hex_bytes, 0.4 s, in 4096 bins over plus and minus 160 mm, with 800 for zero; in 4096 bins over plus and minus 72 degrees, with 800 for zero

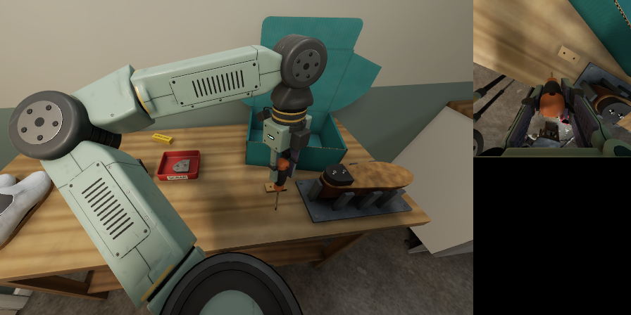R 110 333 272, 6 99 -10, 83 0 56, 31. Base. Head -4 46. Camera 499, 0 72 69, 100 0 0

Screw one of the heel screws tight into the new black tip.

7EC7EF79E800800800D1D800800800800800
